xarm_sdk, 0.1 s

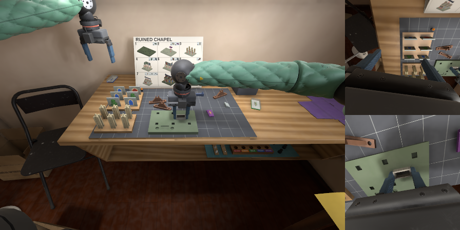R 630 93 40, 0 0 -100, 23 -97 0, 43. L 733 498 229, 0 0 -100, 0 -100 0, 110. Camera 145 23 464, 74 17 -65, 22 -98 0
right.set_servo_cartesian([630.1, 93.2, 39.6, 179.8, 0.1, 13.3])
right.set_gripper_position(335)
left.set_servo_cartesian([733.2, 498.1, 229.3, 179.9, 0.1, 0.0])
left.set_gripper_position(850)

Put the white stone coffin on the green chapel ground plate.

right.set_servo_cartesian([630.3, 93.0, 38.2, 179.7, 0.3, 13.3])
right.set_gripper_position(420)
left.set_servo_cartesian([733.2, 498.5, 229.1, 180.0, 0.0, 0.0])
